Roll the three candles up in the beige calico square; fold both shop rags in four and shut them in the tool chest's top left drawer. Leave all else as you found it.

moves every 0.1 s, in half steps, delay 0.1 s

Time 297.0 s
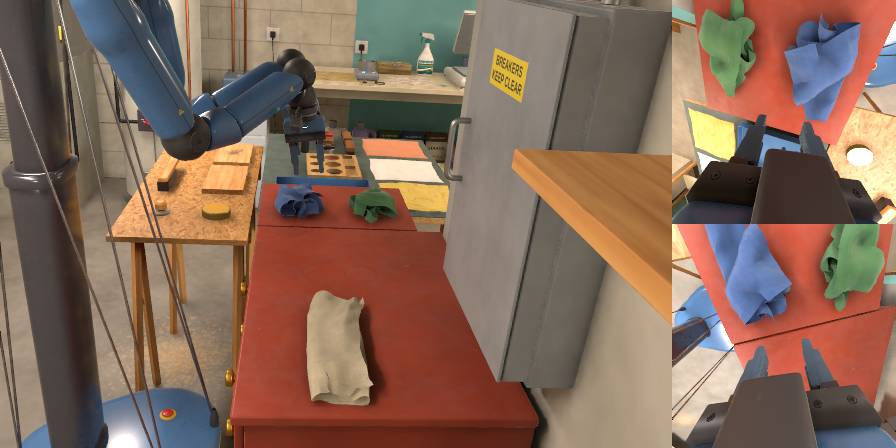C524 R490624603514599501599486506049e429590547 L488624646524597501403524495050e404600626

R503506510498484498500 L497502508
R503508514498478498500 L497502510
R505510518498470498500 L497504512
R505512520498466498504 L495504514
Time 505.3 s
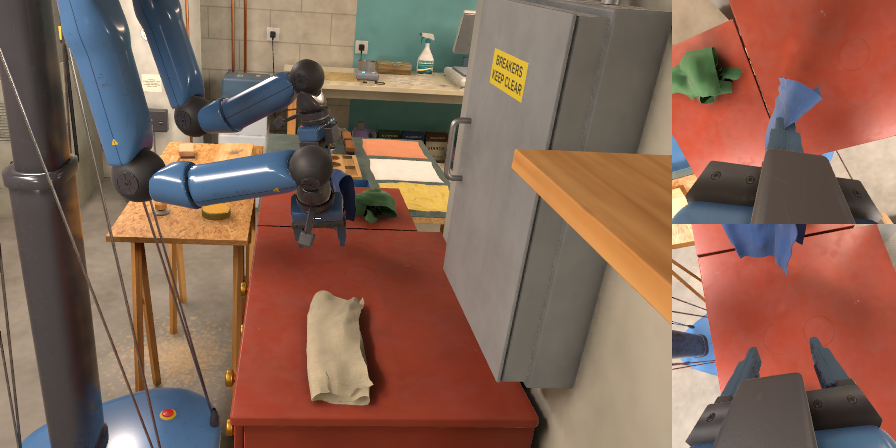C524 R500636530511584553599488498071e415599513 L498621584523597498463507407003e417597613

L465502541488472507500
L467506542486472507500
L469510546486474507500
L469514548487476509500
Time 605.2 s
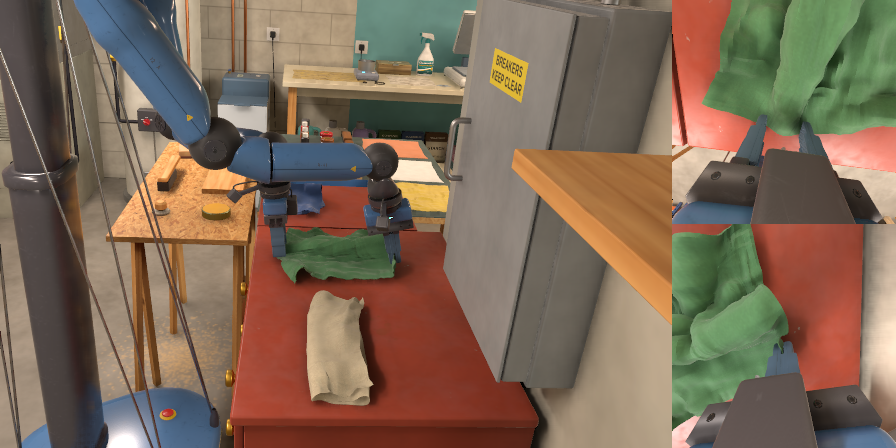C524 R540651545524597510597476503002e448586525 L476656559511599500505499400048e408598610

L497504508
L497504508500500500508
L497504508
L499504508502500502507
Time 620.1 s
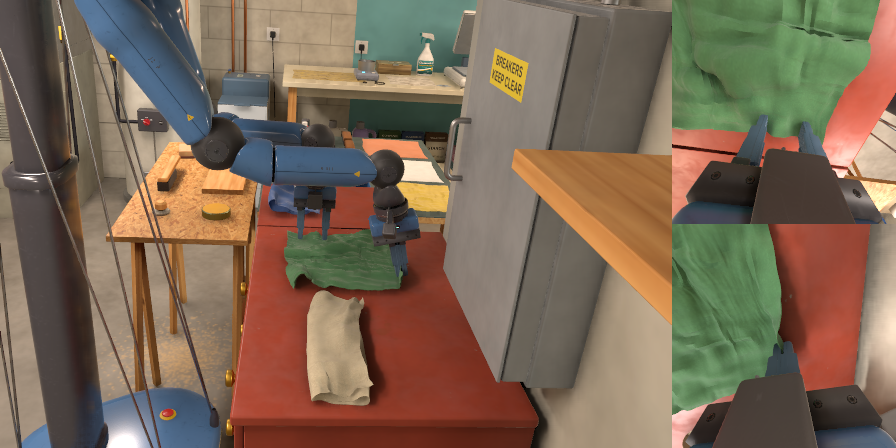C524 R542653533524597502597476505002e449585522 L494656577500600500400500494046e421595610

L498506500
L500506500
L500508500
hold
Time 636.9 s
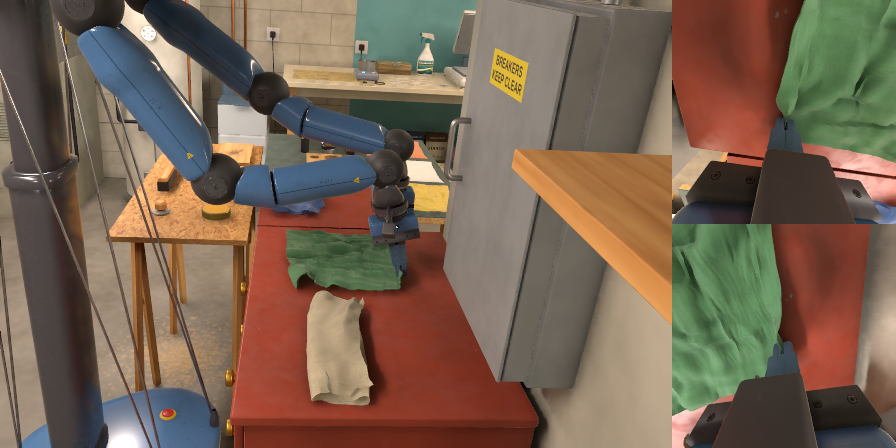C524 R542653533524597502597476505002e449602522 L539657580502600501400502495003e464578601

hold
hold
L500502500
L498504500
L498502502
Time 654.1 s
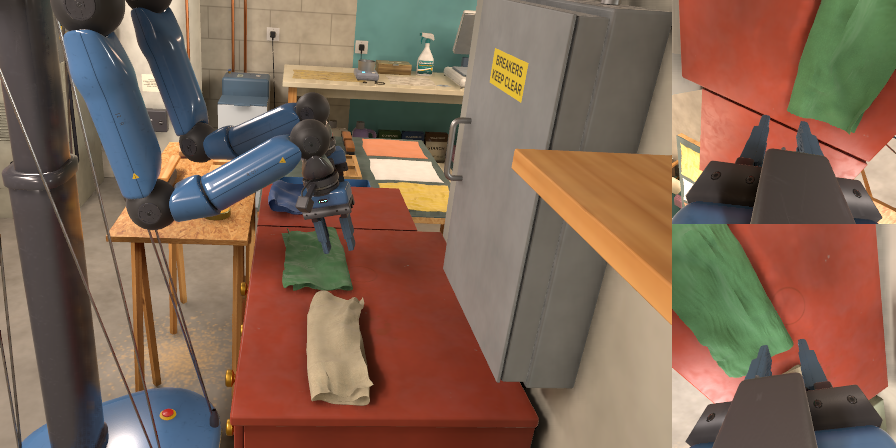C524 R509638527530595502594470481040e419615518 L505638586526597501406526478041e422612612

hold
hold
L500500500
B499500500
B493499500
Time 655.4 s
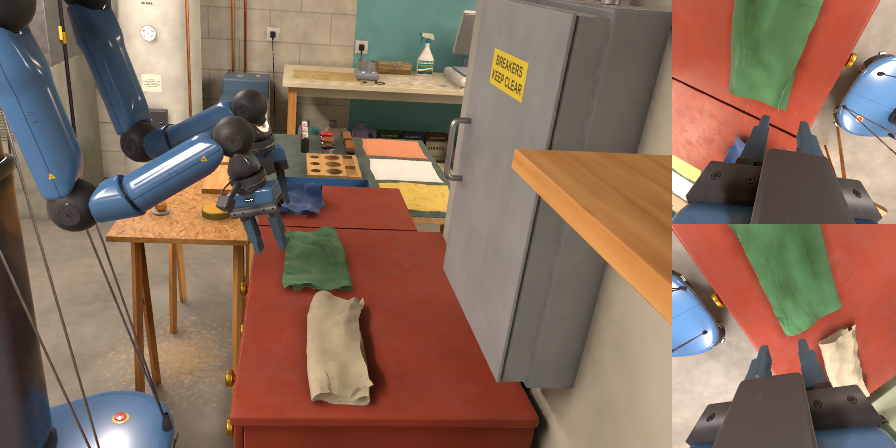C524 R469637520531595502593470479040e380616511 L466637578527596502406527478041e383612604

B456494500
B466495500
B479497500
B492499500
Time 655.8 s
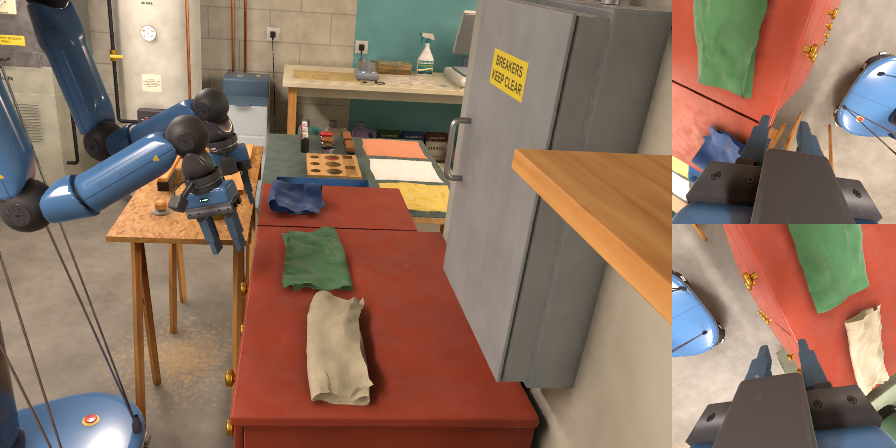C524 R454637517531595502593470479040e366616508 L451637575527596502406527478041e369612601

hold
hold
R504506506502504500500 L506504504 B499500500
R495504508504508498503 L496498504
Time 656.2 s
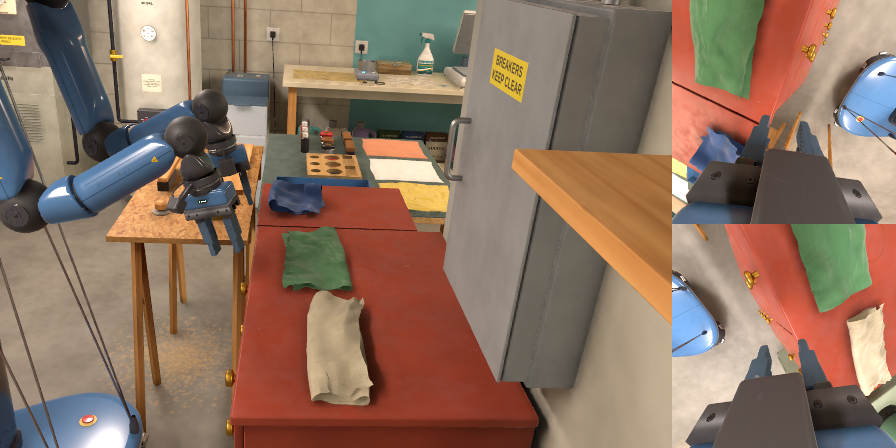C524 R455638517531595502593470479040e364616507 L452638575526596501406526478041e367612601

R485504513506514496500 L489494509500498498500
R485508519510520493506 L491494513500496498503
R490518525512526493500 L497500518498496500500
R494524531514530495500 L504502522498496500505
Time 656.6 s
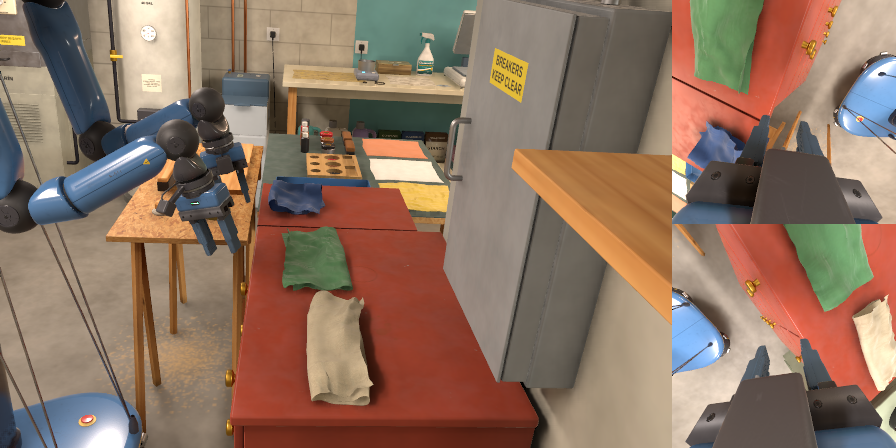C524 R451640521535594503587468463046e359617508 L449637578527596501407527475041e365613602

R494522533514532495500 L504502524498496500500
R490522533514532493505 L500500522500496500507
R486520531513532491500 L495500520500496500500
R484520529514530493503 L493498521498496500500
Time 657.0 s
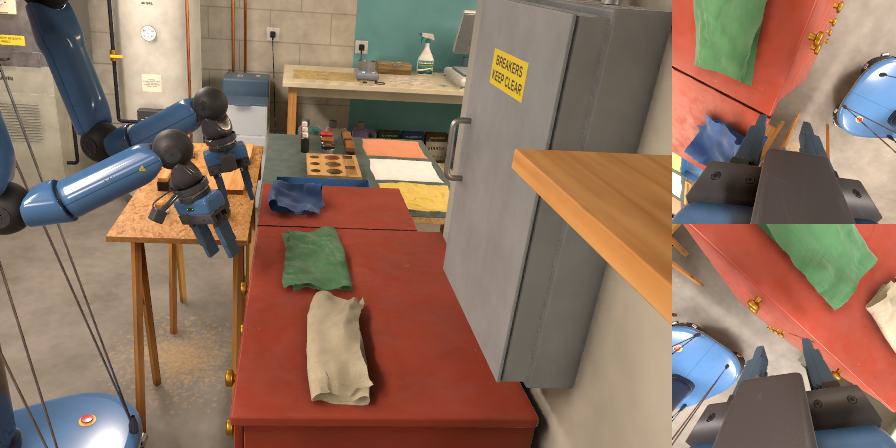C524 R450645528540592503575469442051e354617508 L450638582527596501407526473048e365613604

R488520529516530493500 L496498522498496500500
R492522529516530493500 L500500522500496500504
R496526528516530493500 L502500524500494500500
R500528526516530493503 L502500526498494500500
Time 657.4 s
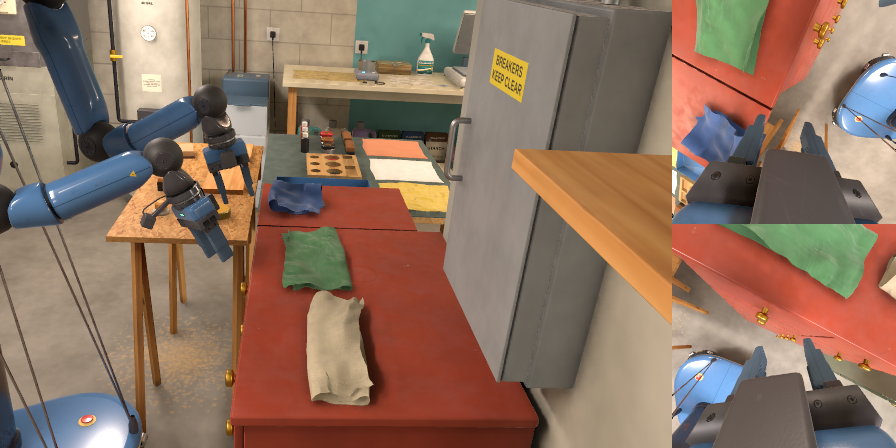C524 R448651535546589503555474421054e348618506 L449637588527596502409526469052e363614606

R504528526518530493500 L502500526498496500500
R506528524519528491500 L502500528500496500504
R506528524519528491500 L502500530500496498500
R508530522520528493500 L502500528498496498500
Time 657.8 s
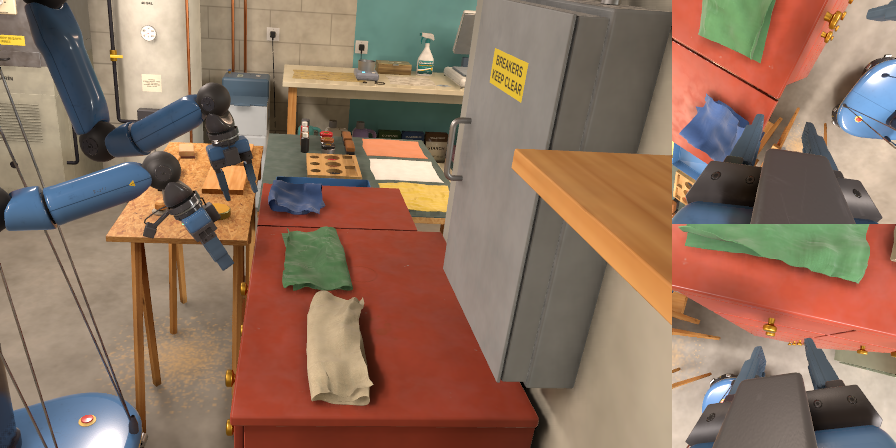C524 R449656540552585504537482409057e346618506 L450638593527596501410526466056e363614607

R510530521520528493500 L504500528498494500500
R508530523519526491503 L504500528500494500503
R508526522517524491500 L502498526500496500500
R505522516514522493500 L502498522
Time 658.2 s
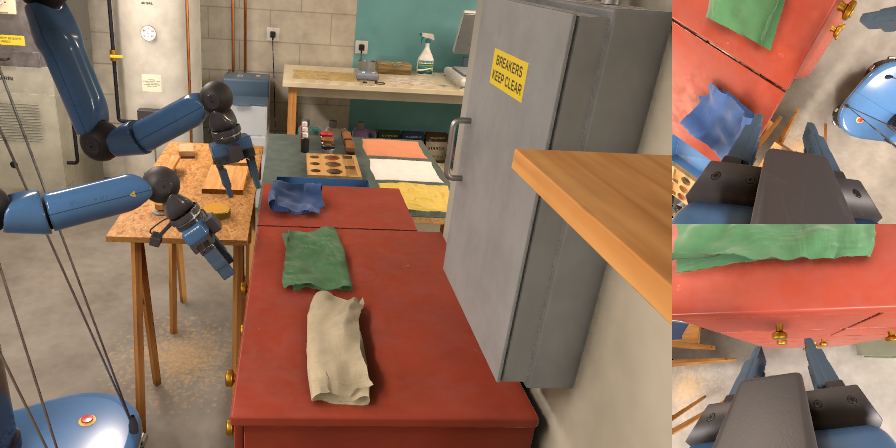C524 R451664545559581505514495401057e345618506 L451638600527596501411526462059e363614609

R503514512510516495500 L501500516498498500500
R503508508506508498500 L501500510
R502504504504504500500
hold
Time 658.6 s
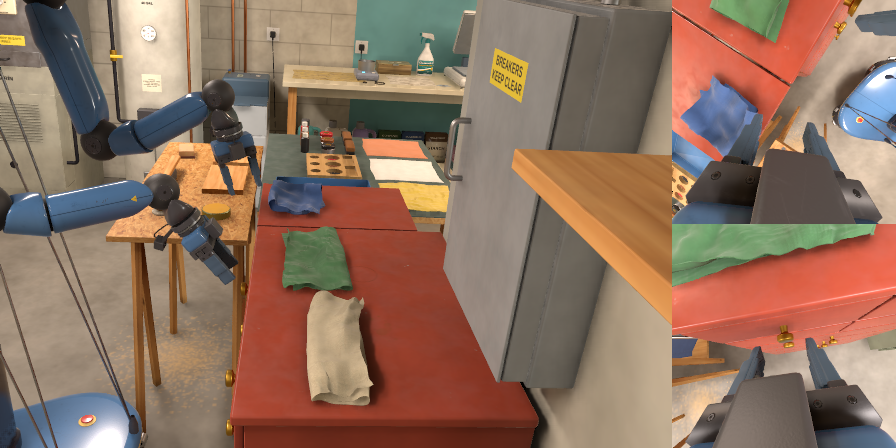C524 R452666547561579504506500400060e346618506 L451638603527596501411525461059e363614610

hold
hold
R500502498
R502506500
R506510500
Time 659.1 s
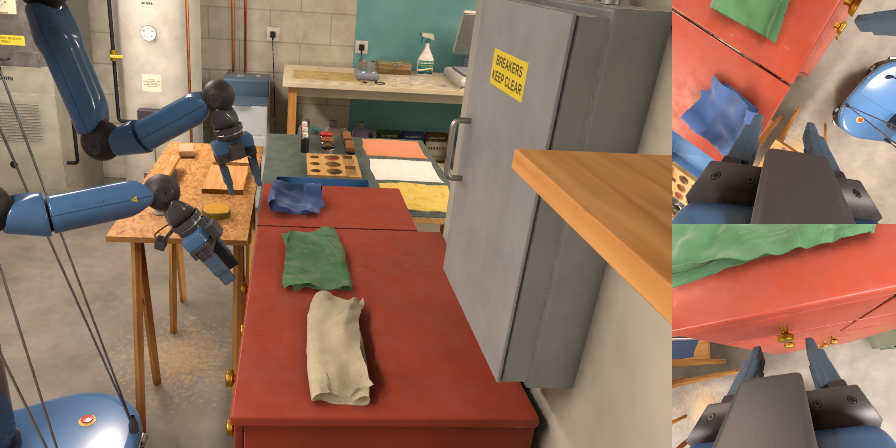C524 R452667547561579504506501400060e346618506 L451638603527596501411525461059e363614610

R508512499500500500497
R510516499
R510518499498500498500
R510520497498500498497
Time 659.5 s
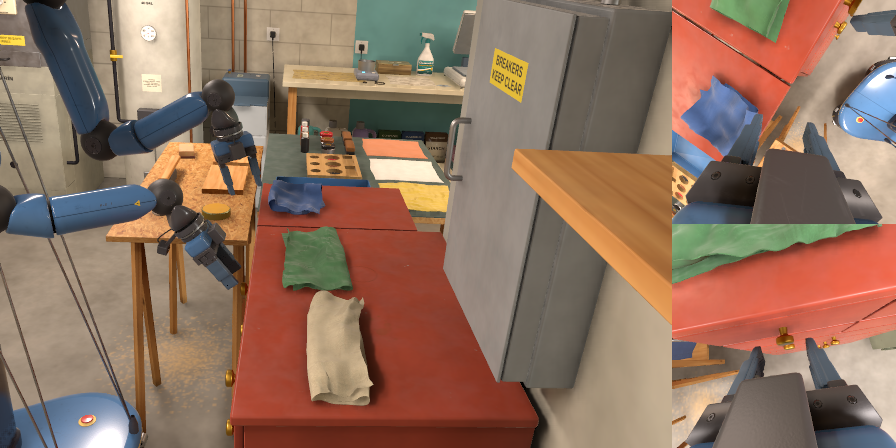C524 R454669547561579504506501400058e347618507 L451638603527596501411525461059e363614610

R512520499500500500497
R514520499
R512520499
R512520499
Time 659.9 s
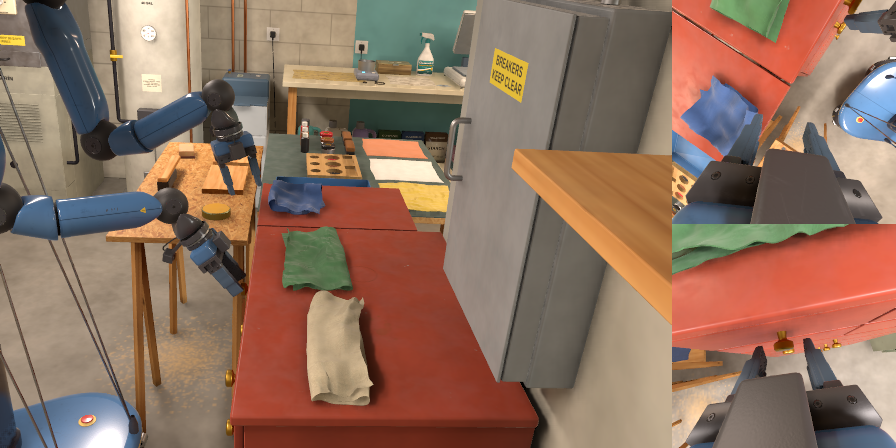C524 R457674547561579503506500400054e350618509 L451638603527596501412525461059e363614610

R512518501
R512516501
R510514499
R506510500
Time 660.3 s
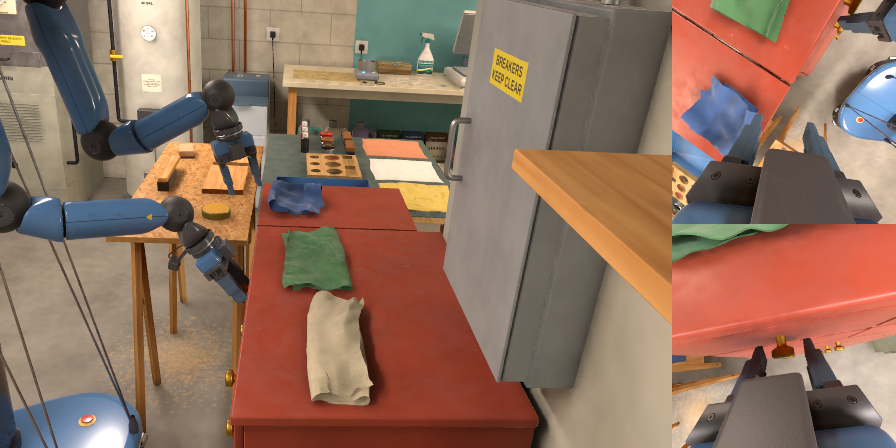C524 R459679547561579503506500400054e353617510 L451638603527596501411525461059e363614610

R504504502
R502502500
R500500500
hold
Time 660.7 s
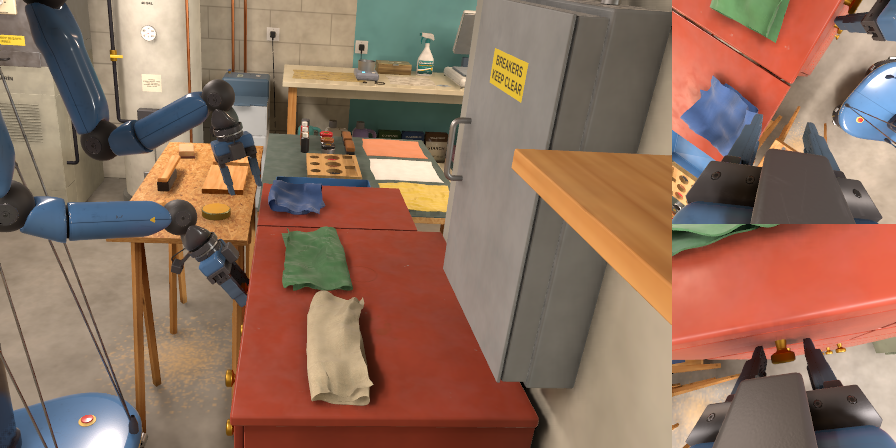C524 R460680547561579503506500400054e354617510 L451638603527596501411525461059e363614610

hold
R500500500500500500460
R500500500500500500460
R500500500500500500460
hold
R498498500500500500460
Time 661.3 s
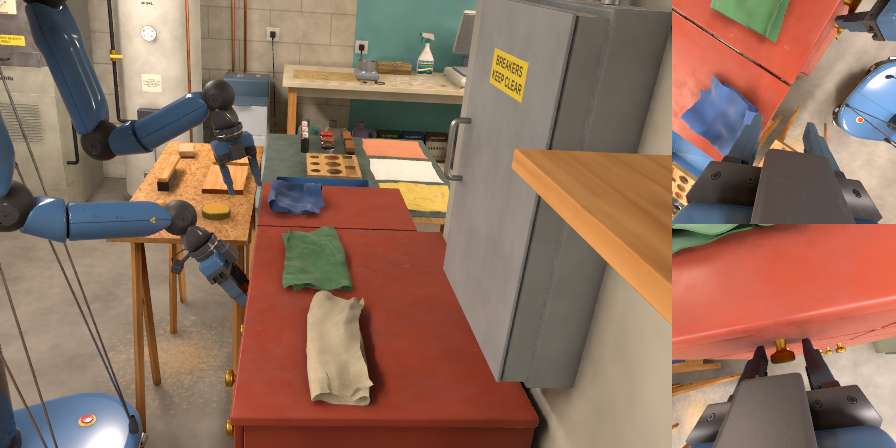C524 R460680547561579503506500400043e354617510 L451638603527596501411525461059e363614610

R500498500500500500464
hold
hold
hold
hold
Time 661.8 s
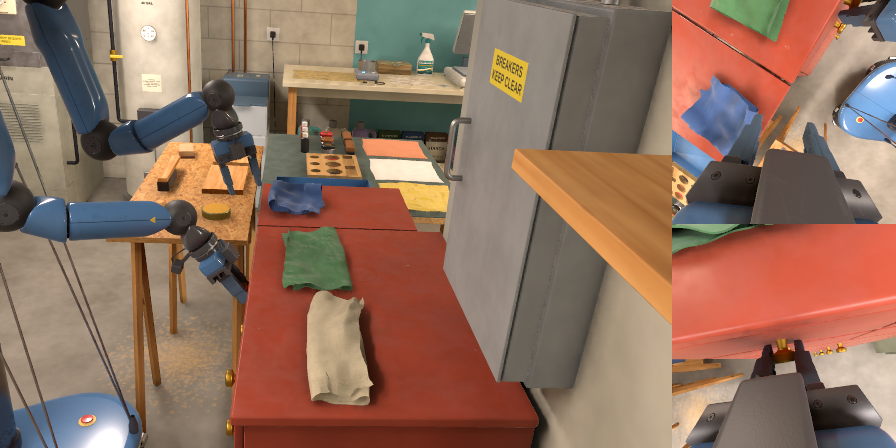C524 R460680547561579504506500400029e354617510 L451638603527596501412525461059e363614610

R496498496
R492498497
R488498497
R484498497
R480498495
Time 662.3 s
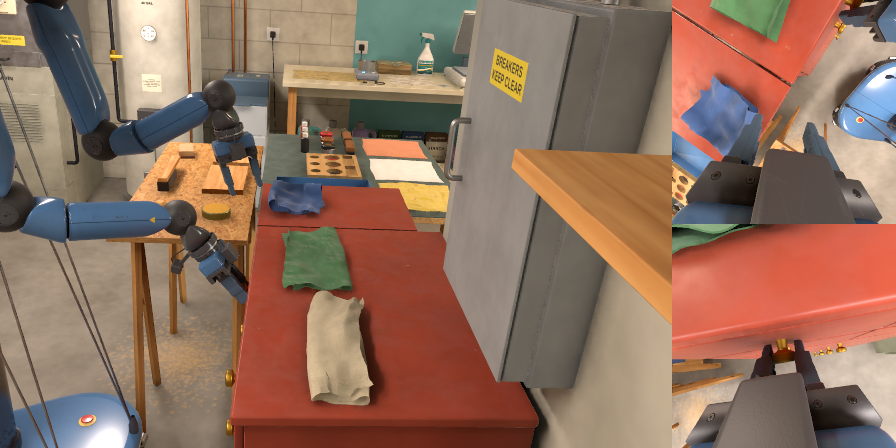C524 R460680547561579504506500400029e353617510 L452638603527596501411525461059e363614610

R476498496
R472498496
R468498496
R466500497
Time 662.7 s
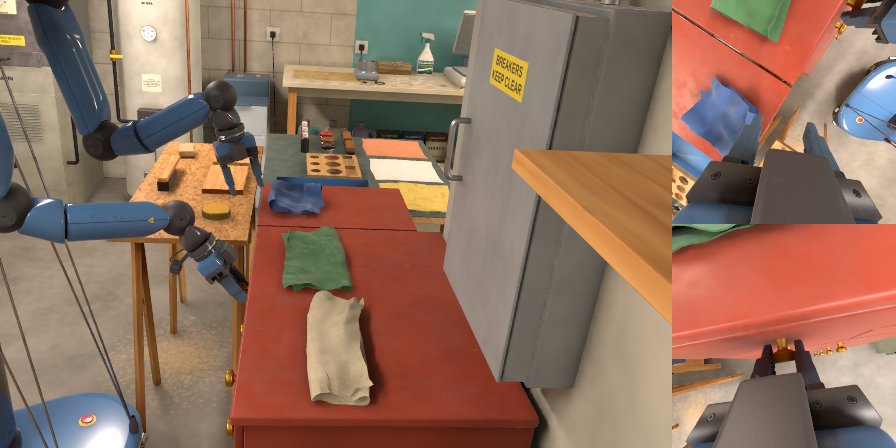C524 R459680547562578504506500400030e352617509 L452638603527596501411525461059e363614610

R466500497
R466500497
R466500497
R472500496
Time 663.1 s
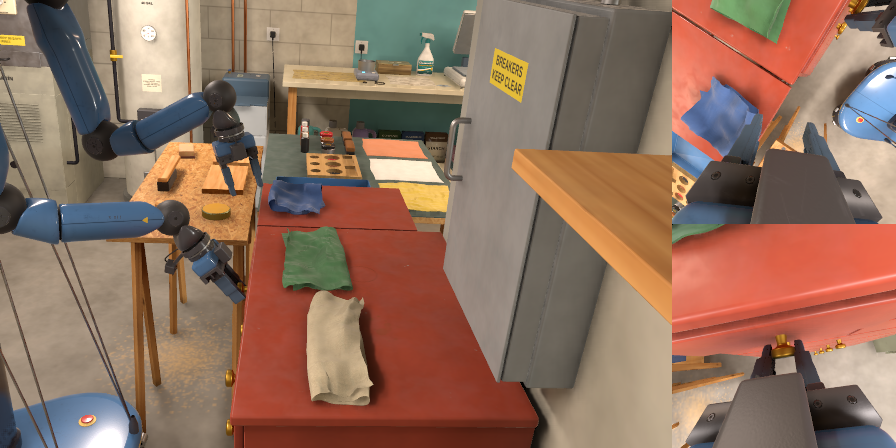C524 R456680547562578504506500400030e350618508 L452638603527596501411525461059e363614610

hold
hold
hold
hold
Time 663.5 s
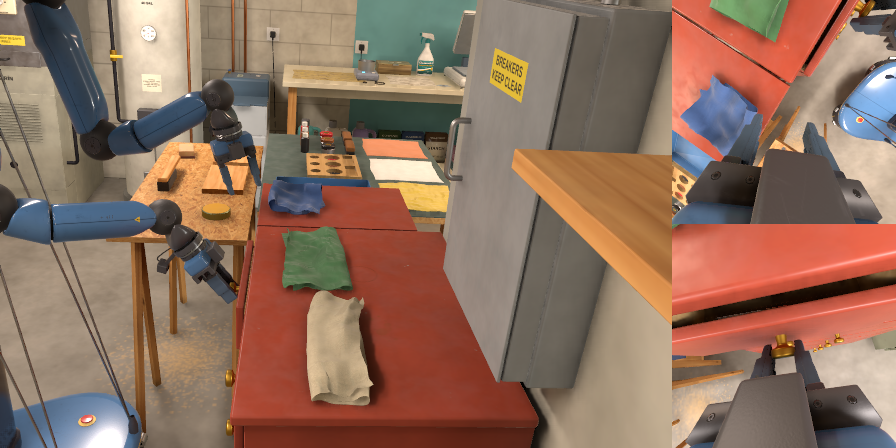C524 R453680547562579504506500400029e347618507 L451637603527596501412525461059e363614610

R496500498
R488500499
R478500498
R468500496
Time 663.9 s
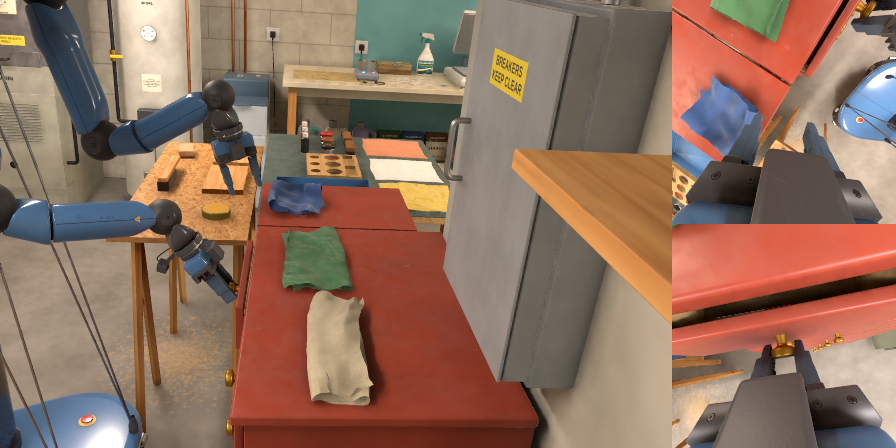C524 R452680547561579504506500400029e347618507 L451638603527596501411525461059e363614610

R460500497
R456500497
R452500498
R450500496
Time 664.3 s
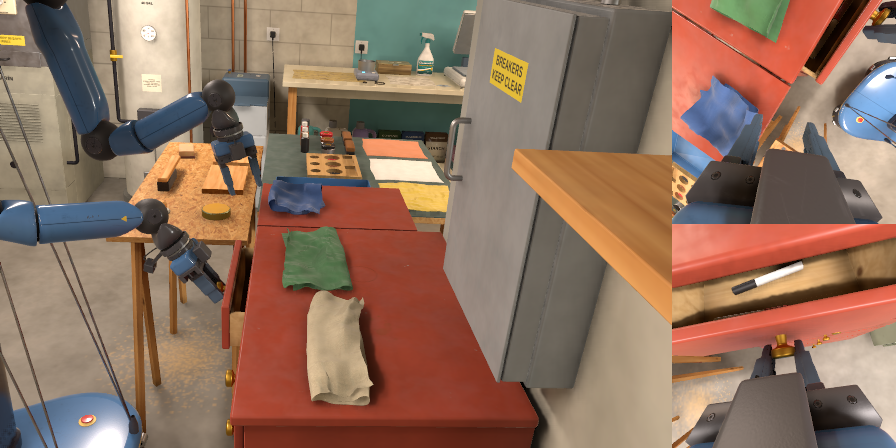C524 R444680546561579503505500400029e341618503 L451638603527596501411525461059e363614610

R450500496
R450500498
R448500498
R448500498500498500500
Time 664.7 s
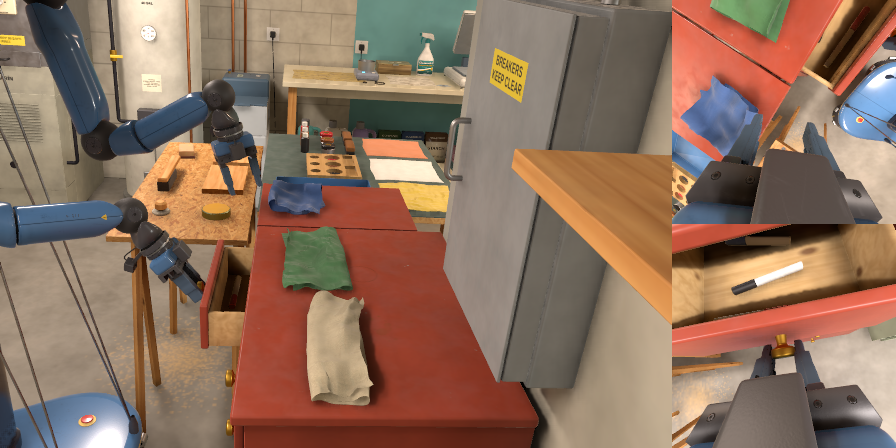C524 R433680545562579503505500400029e334617498 L451638603527596501411525461059e363614610

R448500498
R450500498
R450500498
R452500498
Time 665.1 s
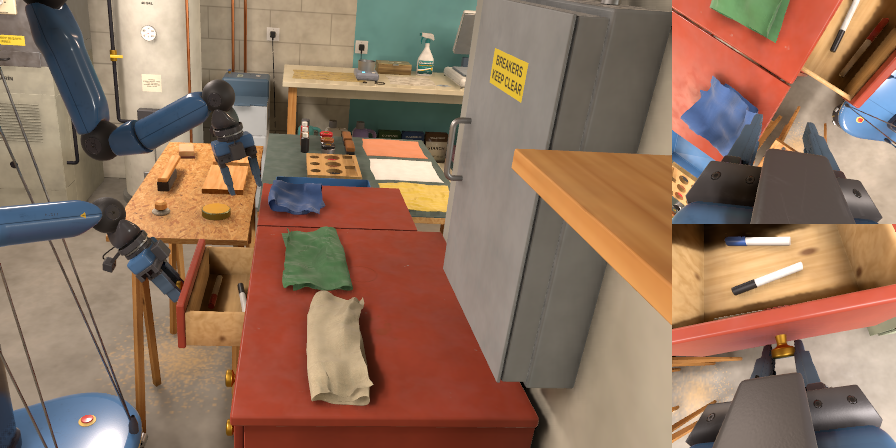C524 R421680545562578503505500400029e327615489 L451638603527596501411525461059e363614610

R454500497
R456500499
R460500499
R464500499
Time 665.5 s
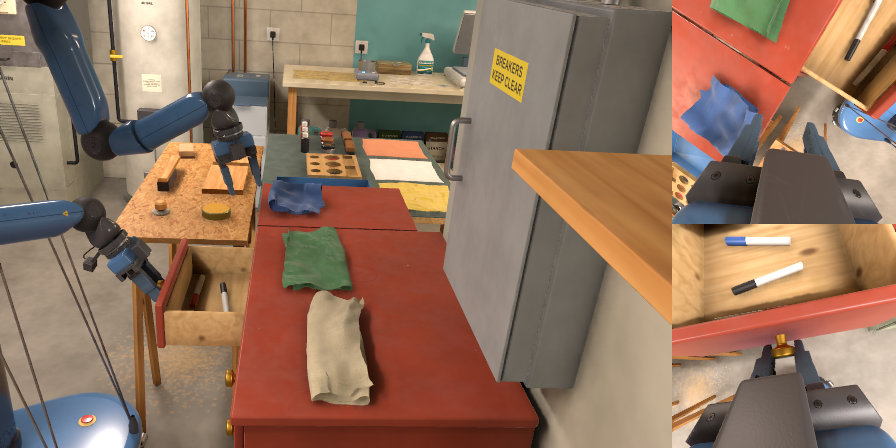C524 R412680544562579503505500400029e325613484 L451638603527596501411525461059e363614610

R468500500
R474500500
R478500500
R480500499
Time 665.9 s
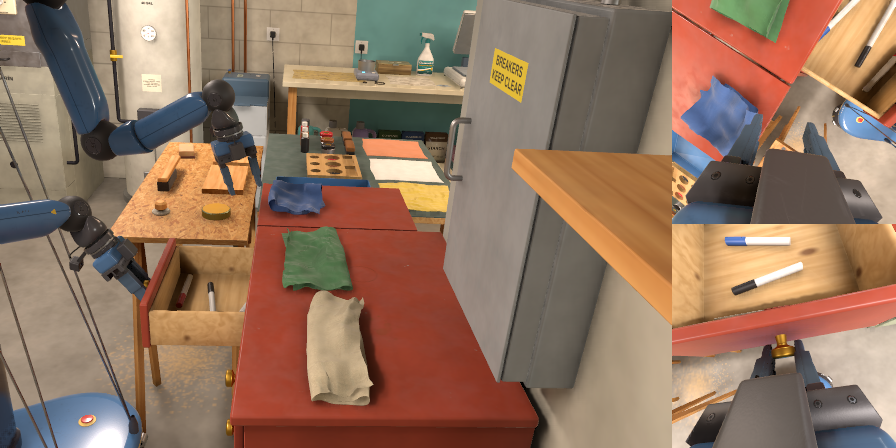C524 R406680544562579503505500400029e325612479 L451638603527596501411525461059e363614610

R482500501
R484500501
R488500501
R490500501
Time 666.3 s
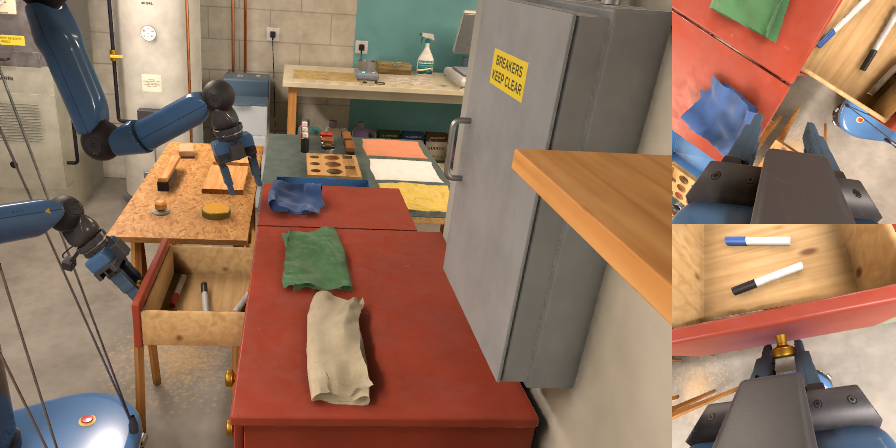C524 R402680543562579503505500400029e326611476 L451638603527596501411525461059e363614610

R490500501
hold
hold
hold
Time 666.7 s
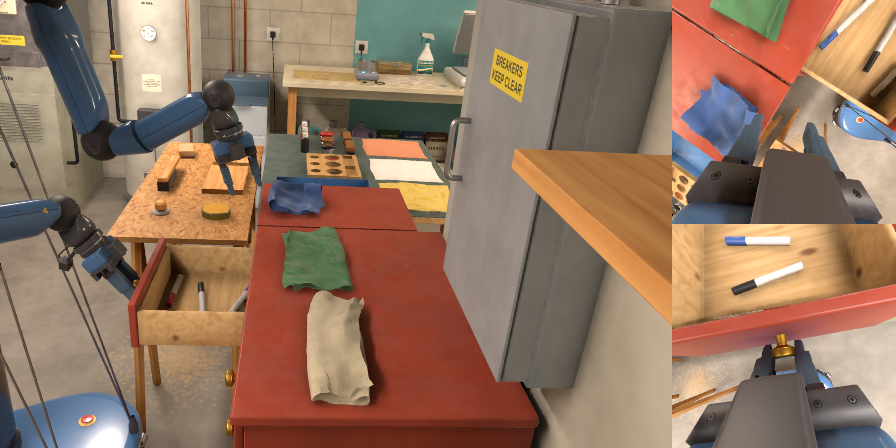C524 R401680543562579503505500400029e326611475 L451638603527596501411525461059e363614610

R498500502500498500510
hold
R498500502500498500507
hold
R498500502500498502513 L500498500502498500500
hold
R500496500500500500511 L500500500
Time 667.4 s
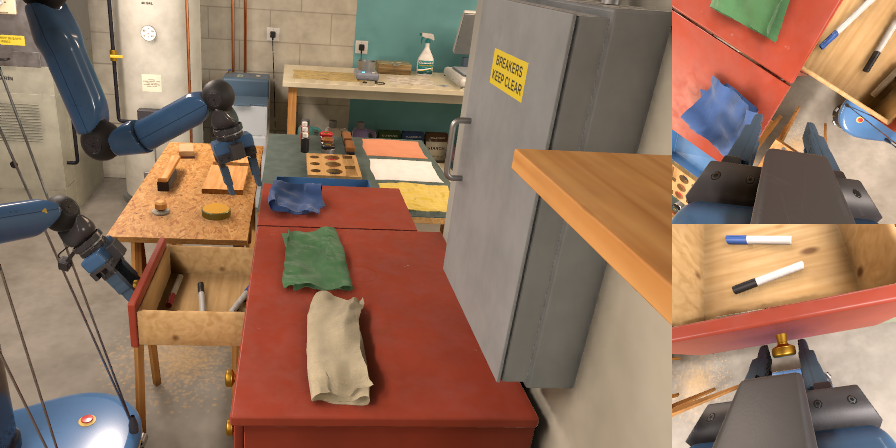C524 R400680544561579503506500400037e326611475 L451637603527596502412526460059e363614610

R496490498500500502500
R490480499500500504504
R486468497500500506500
R484454495499500510500 L498498502
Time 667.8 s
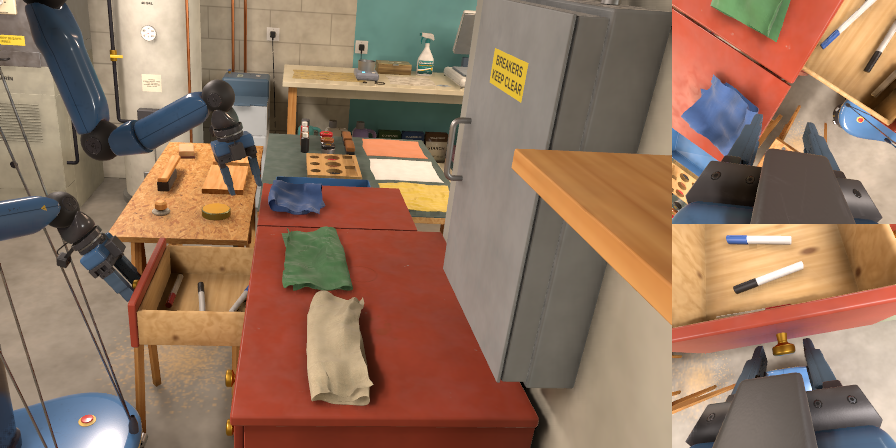C524 R399677543560580503506500400053e326611474 L451638603527596502412526460059e363614610

R486444495499500512500 L498498504500496500500
R494440494499500512504 L500498506498494500500
R504438494499500512500 L503498508498492498500
R512436493499500512500 L503498512496488498500
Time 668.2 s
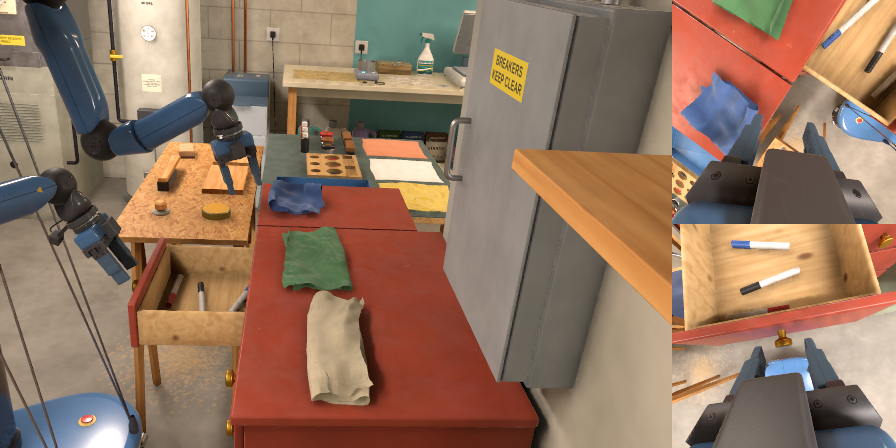C524 R396664542552585503506500400057e323610473 L451637604527596502413525457059e363614610

R518436493499500512500 L501498514496486500500
R524440494499500510503 L503498516496486500500
R530446496499500508500 L505498516496484500500
R538454497501500508500 L507498518496482500500
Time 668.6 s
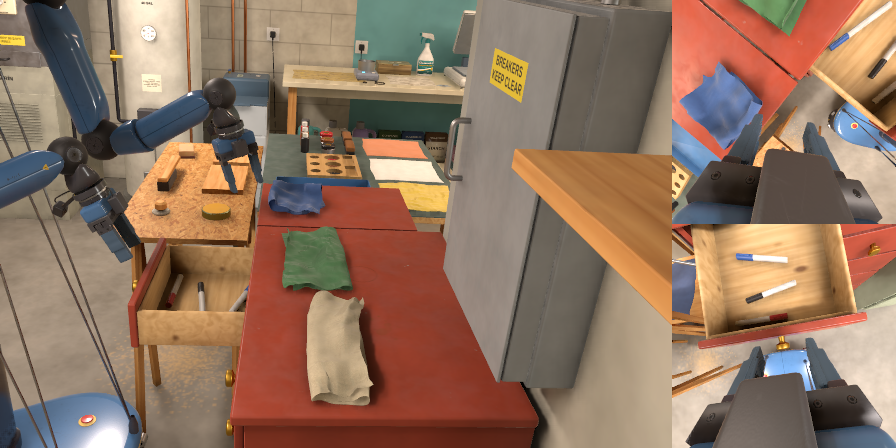C524 R400652541545589503506500400060e321611480 L452637606527596502417525449059e363614611

R548466500501502508500 L511498519494480500500
R558476504 L516498521494478500500
R565484507498500504500 L518500523494476500500
R567488507498500504500 L516500523494476500500
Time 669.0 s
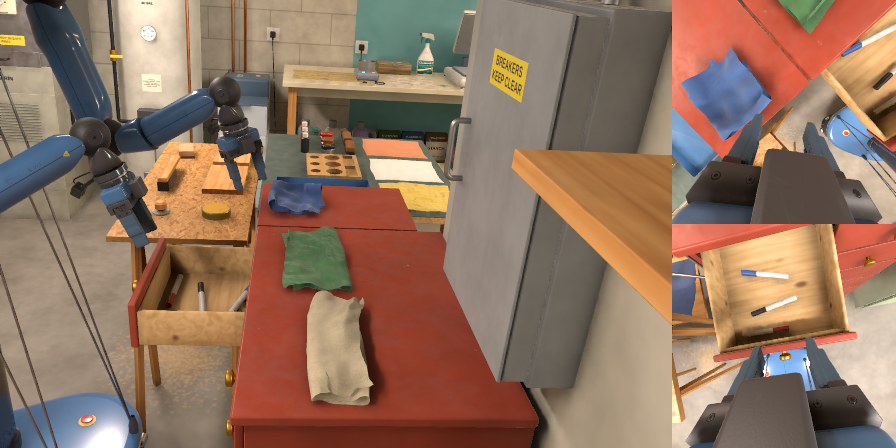C524 R410644541541591503506501400060e327615492 L454637610527596502426522436059e366613612

R567486507 L516500521494476500500
R567486507500500502500 L518500521494474502500
R567486507500500504500 L516498523492474503500
R567486507498500504500 L516498523492476501500
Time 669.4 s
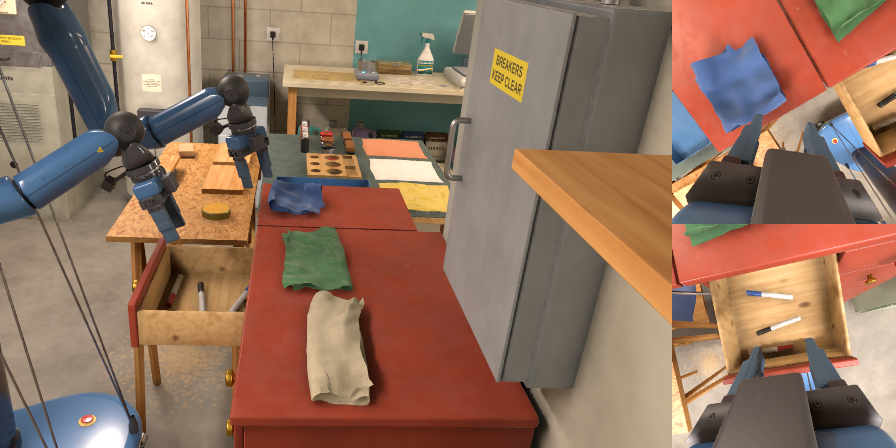C524 R427641543538593503506501400060e343618505 L458637616525597502442517420059e371611614

R567488507498500504500 L518500523494476500500
R567488509 L518500523494476500500
R567488507500500502500 L518500523494476500500
R567490507500500502500 L516500523494476500500
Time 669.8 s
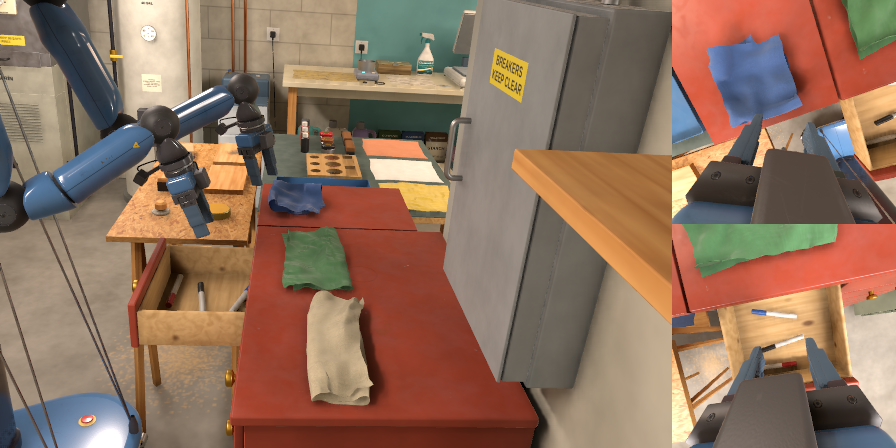C524 R442638544535594502506500400060e358616512 L462637621524597502458512410059e375610615

R567492507500500502500 L516498521494476500500
R567494509500500502500 L520498521494478500500
R567498509 L520500523494478502500
R567500507500500502500 L520500523496478502500
